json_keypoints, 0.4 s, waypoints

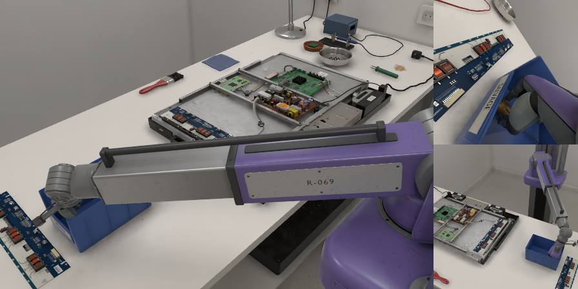R 727 390 825, -11 -21 -97, 99 -1 -11, 4, tips 14 30 122, 15 64 122, 7 32 70, -7 29 64, -17 31 57. Camera -45 626 1596, 57 -56 -59, -71 -70 -2
{"arm": {"points": [740.4, 415.4, 941.3, 715.7, 390.6, 825.9, 739.2, 390.4, 823.3], "thumb": [14.3, 29.7, 121.6], "index": [15.4, 64.4, 122.5], "middle": [6.9, 32.3, 69.6], "ring": [-7.4, 29.1, 64.3], "little": [-17.3, 30.9, 56.8]}}

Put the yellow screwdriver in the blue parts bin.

{"arm": {"points": [740.4, 414.7, 941.3, 713.9, 390.3, 826.0, 741.2, 390.0, 823.1], "thumb": [14.2, 26.1, 120.9], "index": [14.5, 67.0, 122.5], "middle": [6.8, 32.2, 70.2], "ring": [-7.4, 29.1, 64.0], "little": [-17.0, 29.6, 56.8]}}
